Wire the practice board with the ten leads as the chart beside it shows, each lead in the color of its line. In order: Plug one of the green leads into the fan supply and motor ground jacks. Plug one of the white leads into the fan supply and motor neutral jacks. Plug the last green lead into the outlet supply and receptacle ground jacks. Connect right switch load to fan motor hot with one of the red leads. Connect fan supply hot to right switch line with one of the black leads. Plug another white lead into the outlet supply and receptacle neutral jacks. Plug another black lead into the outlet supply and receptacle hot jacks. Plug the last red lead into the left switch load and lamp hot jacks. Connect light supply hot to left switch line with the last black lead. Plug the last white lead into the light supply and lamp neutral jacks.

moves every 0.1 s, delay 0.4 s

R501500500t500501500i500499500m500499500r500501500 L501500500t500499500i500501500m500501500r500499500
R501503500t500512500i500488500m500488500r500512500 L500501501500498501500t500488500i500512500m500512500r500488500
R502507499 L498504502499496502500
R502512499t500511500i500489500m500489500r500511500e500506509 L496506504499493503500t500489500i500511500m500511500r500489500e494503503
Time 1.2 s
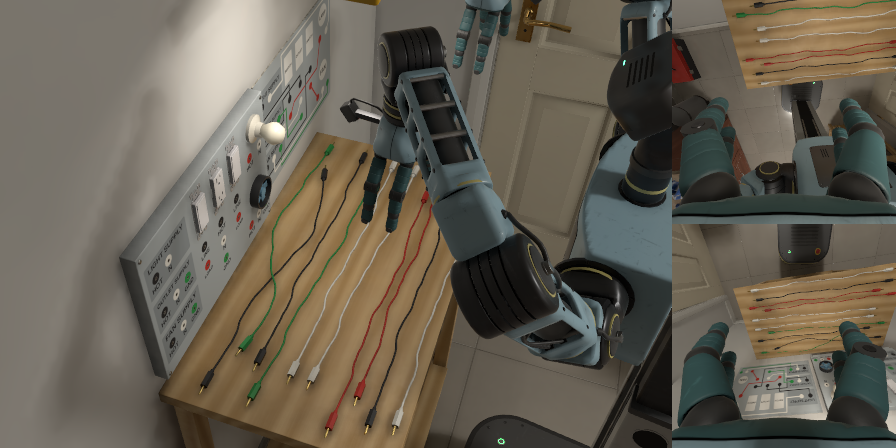C545 R563672527500600500453500412112t519434631i519566631m481566631r481434631e632647542 L522680445500600500547500588112t519566631i519434631m481434631r481566631e545653377

R502514500t500510499i500490499m500490499r500510499e499508512 L494509505499490504500t500489500i500511500m500511500r500489500e492504504
R501512500t500511500i500490500m500490500r500510500e498508511 L492511507499488505500t500489500i500511500m500511500r500489500e491504505
Rt500511500i500489500m500489500r500511500 L491512508498487506500t500489500i500511500m500511500r500489500e490504507
Rt500512500i500489500m500489500r500511500 L490514509498485507500t500489500i500511500m500511500r500489500e491503509
Rt500512500i500489500m500489500r500511500 L489515509498484508500t500489500i500511500m500511500r500489500
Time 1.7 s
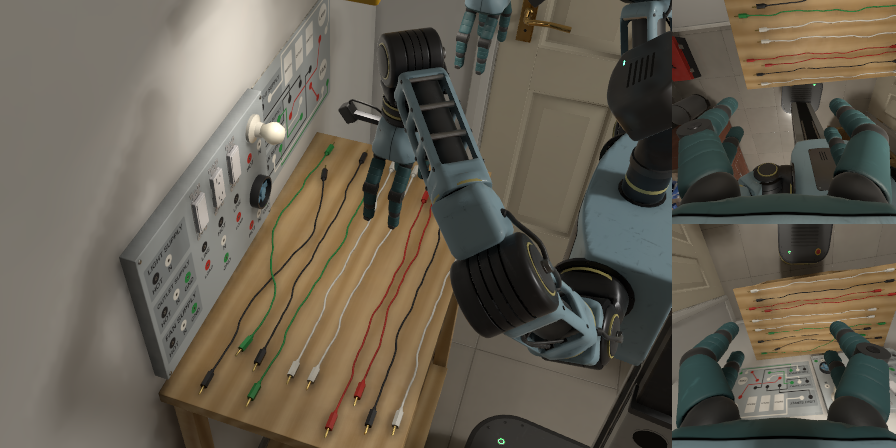C545 R563674527500600500453500412091t519447631i519554632m481554632r481446632e632648544 L521681446498600499542502591092t519554631i519446631m481446631r481554631e544653378

Rt500512500i500489500m500489500r500511500 L489516510498483508500t500489500i500511500m500511500r500489500
Rt500512500i500489500m500489500r500511500 L488517510498482508500t500488500i500511500m500511500r500489500
Rt500512500i500488500m500488500r500512500 L487518511497481509500t500488500i500512500m500512500r500488500
Rt500512500i500488500m500488500r500512500 L485519512497480509500t500487500i500512500m500512500r500488500
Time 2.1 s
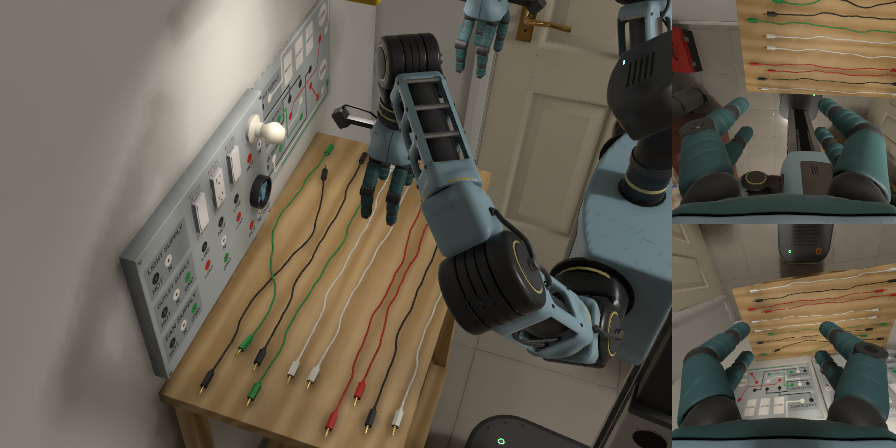C545 R563676527500600500453500412065t519461631i519542631m481542631r481458631e632649546 L518685448492600496529506596066t519540631i519458632m481458632r481542631e541654380

Rt500506500i500487500m500487500r500513500 L485520512497479510500t500494499i500513499m500513499r500487499
Rt500505500i500494500m500494500r500506500 L485520513498478510500t500494499i500506499m500506499r500494499e494499521
Ri500494500m500494500r500506500 L485520513498478510500t500497500i500506500m500506500r500494500e493501523
Rt500506499i500493498m500493498r500507498 L484521513498478510500t500494499i500507498m500507498r500493498
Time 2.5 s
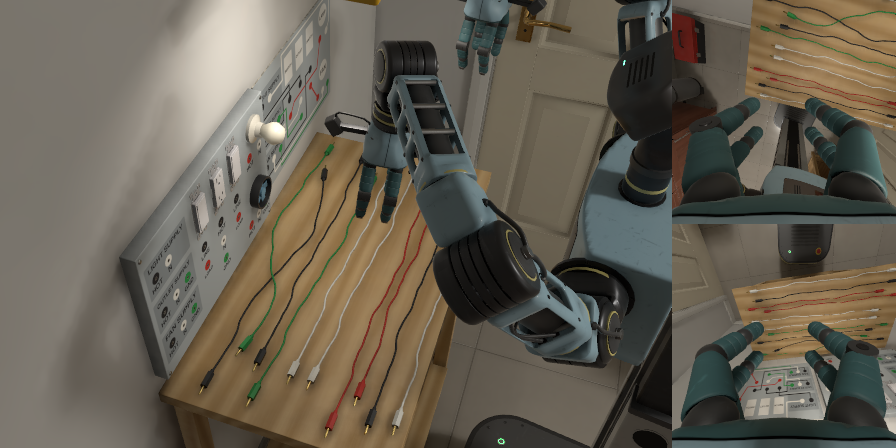C545 R563676527500600500453500412038t519475631i519529632m481529632r481471632e632649546 L514690452485598491509510599039t519526632i519471632m481471632r481529632e541653385

R501500499t500511496i500483494m500483494r500517494 L483521513497478510500t500484494i500524490m500524490r500476490
Rt500499500i500499500m500499500r500501500 L483522513497478510500t500494498i500510497m500510497r500490497
Rt500496501 L484521514497478510500t500504502i500496502m500496502r500504502
Rt500494502 L484521514497478510500t500510504
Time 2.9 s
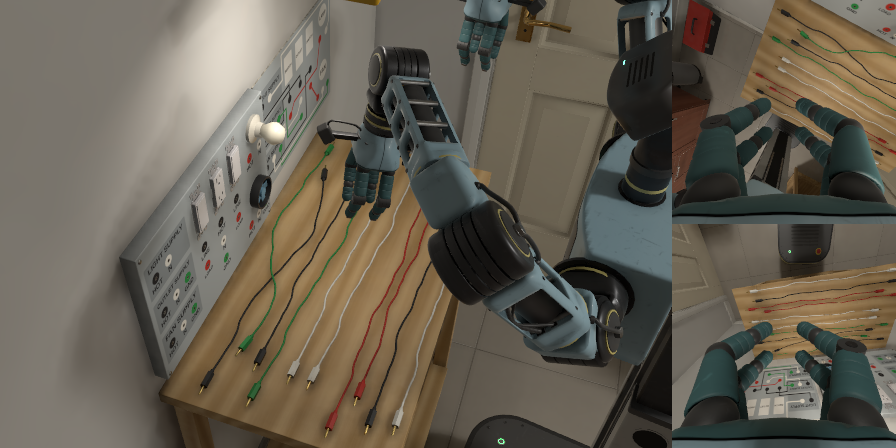C545 R563676527500600500453500412021t519482631i519519631m481519631r481481631e632649546 L508698456477596483481513597021t519518631i519481631m481481631r481519631e539652392

L485521513497478510500
L485521512497479510500
L485520512498479510500
L484519512498480510500
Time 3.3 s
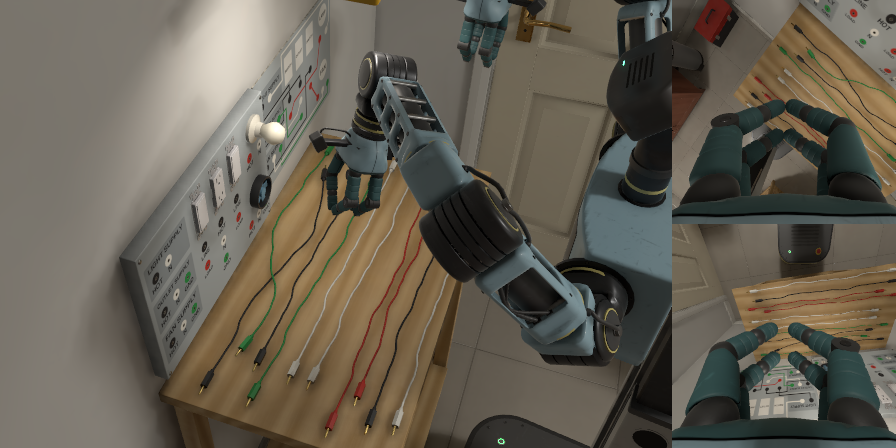C545 R563677527500600500453500412016t519483631i519515631m481515631r481485631e632649546 L503704460473593475460513591008t519513630i519489629m481489629r481511629e538652402

L485518512498481509500
L486518511498482509500
L487517510498483508500
L488516509498483508500
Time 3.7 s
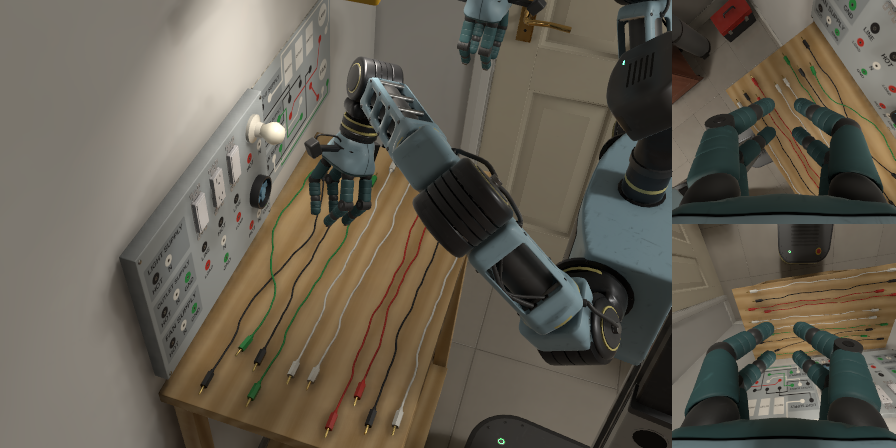C545 R563677527500600500453500412019t519482631i519518631m481518631r481482631e632649546 L497711464471589464436510576020t519518631i519482631m481482631r481518631e537654412

L489514508498485507500e493518526
L490513508498486507500e492519523
L491512507498488506500
L492510506499489505500
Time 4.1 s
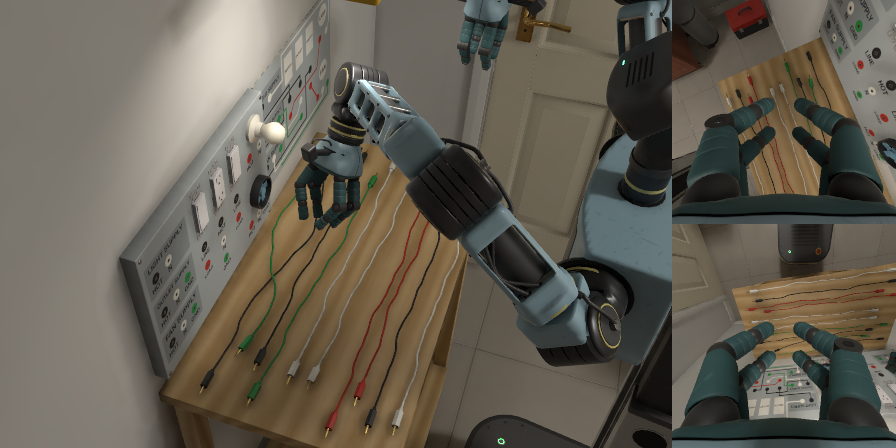C545 R563677527500600500453500412019t519482631i519518631m481518631r481482631e632649546 L492716468471585456422506562020t519518631i519482631m481482631r481518631e536658422

L495508504499492504500
hold
hold
hold
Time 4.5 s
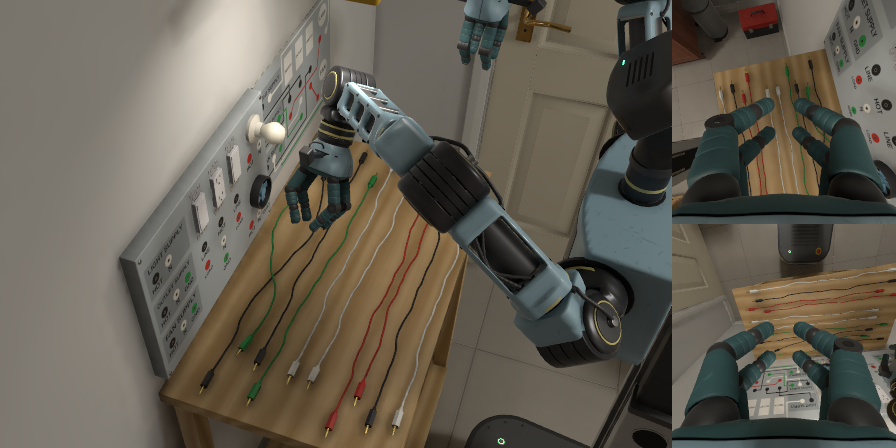C545 R563677527500600500453500412019t519482631i519518631m481518631r481482631e632649546 L489720470472582450414502552020t519518631i519482631m481482631r481518631e534663428

hold
hold
hold
hold
